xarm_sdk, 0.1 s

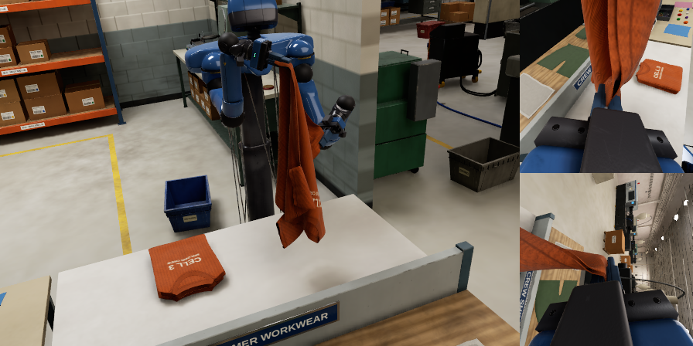R 699 -120 1695, 68 68 -29, 21 20 96, 7. L 639 32 1346, 45 -76 -47, -89 -37 -25, 7. Base. Camera 2053 -688 2022, -85 28 -45, 35 94 -8
right.set_servo_cartesian([698.7, -120.3, 1695.5, 106.8, -0.5, 135.0])
right.set_gripper_position(62)
left.set_servo_cartesian([638.6, 32.3, 1345.9, -151.8, -58.2, -91.9])
left.set_gripper_position(64)
base.move(0.0, 0.0, 0.0)

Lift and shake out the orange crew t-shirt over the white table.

right.set_servo_cartesian([700.0, -125.8, 1689.7, 107.3, -0.5, 131.0])
right.set_gripper_position(0)
left.set_servo_cartesian([643.2, 54.9, 1360.7, -145.6, -54.5, -94.9])
left.set_gripper_position(0)
base.move(-0.2, 0.0, 0.0)
